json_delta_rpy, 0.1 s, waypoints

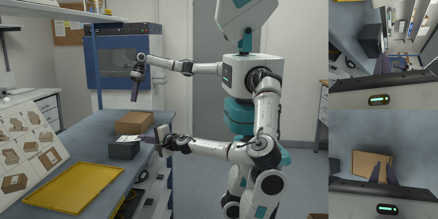R 629 -354 1031, 19 22 -96, -22 -94 -26, 22. L 538 121 967, 72 -68 -15, 17 -4 98, 0. Base. Camera 410 1243 1400, 2 -96 -26, -100 -1 -3

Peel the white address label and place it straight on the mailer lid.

{"right": {"position": {"x": -0.3, "y": 0.2, "z": 0.6}}, "left": {"position": {"x": -11.4, "y": 1.9, "z": 46.9}, "rotation": {"roll": 0.1, "pitch": 0.2, "yaw": 0.1}, "grip": 0.01}, "base": {"forward": -0.3, "left": -0.1, "turn_left": 0.0}}
